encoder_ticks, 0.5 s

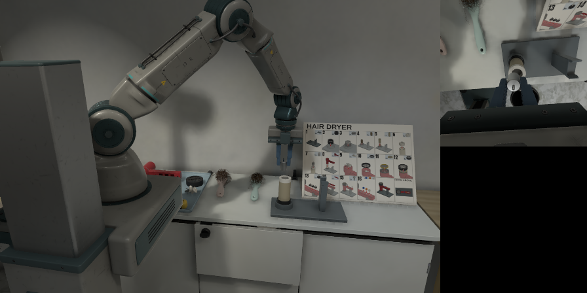R joints 61 46 22 93 -21 45 -32, 446 -401 180, 1 1 -100, 2 -100 -1, 23. Torso joints 585. Base. Camera -568 -400 557, 93 20 -31, 21 -98 -2
2744,2567,2293,3112,1809,2558,1685,23,585,0,0,2048

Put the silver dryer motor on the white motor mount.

2751,2570,2293,3108,1803,2556,1681,17,585,0,0,2048
